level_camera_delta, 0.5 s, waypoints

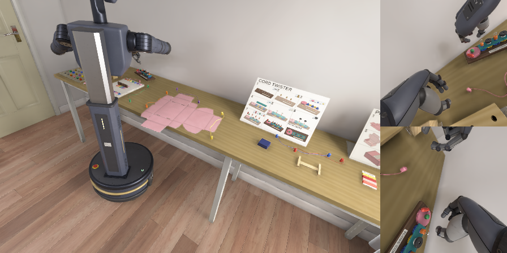R -430 600 1786, 42 86 29, -59 2 81, 13, tips 15 27 124, 15 65 125, 6 43 74, -10 40 66, -21 39 60. L -655 591 1770, 0 100 0, -51 0 -86, 21, tips 15 -29 124, 23 -64 125, 6 -65 126, -10 -40 66, -22 -39 59. Base. Camera 723, 5 59 81, 100 -8 0

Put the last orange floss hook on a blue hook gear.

R476522516523424483499t500500500i500501500m499500500r500500500l500500500 L500500500500500500501t500500500i500500500m500500500r500500499l500500499 B500500500
